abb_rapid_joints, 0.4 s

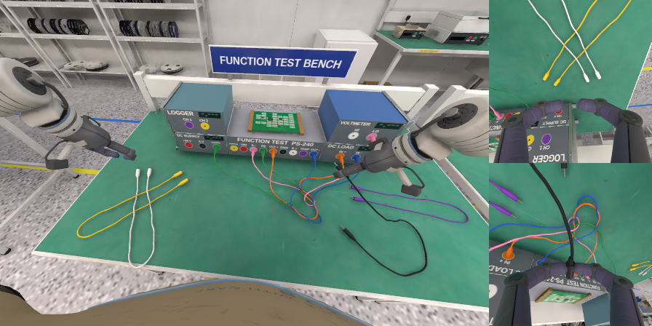R joints 116 55 -106 127 -62 3 44, 390 -227 1021, 29 32 -90, -53 84 13, 6, tips 0 -12 129, 0 11 130. L joints 143 62 -129 127 -73 9 56, 367 372 1043, 29 -3 -96, 10 99 0, 19, tips 0 18 130, 0 -17 130. Torso joints 518. Base. Camera 96 8 1383, 64 6 -77, 10 -99 0
T_ROB_R: MoveAbsJ [115.9,54.6,-105.7,126.9,-61.6,3.2,43.7], vmax, fine, tool0;
T_ROB_R: g_MoveTo 6.3;
T_ROB_R: Set_thumb [0.0,-11.7,129.2];
T_ROB_R: Set_index [0.0,11.2,129.9];
T_ROB_L: MoveAbsJ [142.6,61.9,-128.6,127.5,-73.3,8.8,56.0], vmax, fine, tool0;
T_ROB_L: g_MoveTo 18.7;
T_ROB_L: Set_thumb [0.0,18.2,129.9];
T_ROB_L: Set_index [0.0,-17.0,130.4];
Set_torso [517.8];
Set_base [0.0,0.0,0.0];

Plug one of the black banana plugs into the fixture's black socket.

T_ROB_R: MoveAbsJ [105.8,30.2,-104.9,111.2,-59.1,-8.2,68.9], vmax, fine, tool0;
T_ROB_R: g_MoveTo 0.0;
T_ROB_R: Set_thumb [0.0,5.8,116.3];
T_ROB_R: Set_index [0.0,-16.6,108.0];
T_ROB_L: MoveAbsJ [142.7,62.1,-128.6,127.7,-73.3,8.7,56.0], vmax, fine, tool0;
T_ROB_L: g_MoveTo 18.5;
T_ROB_L: Set_thumb [0.0,17.9,129.7];
T_ROB_L: Set_index [0.0,-17.3,130.6];
Set_base [0.0,-0.2,0.0];
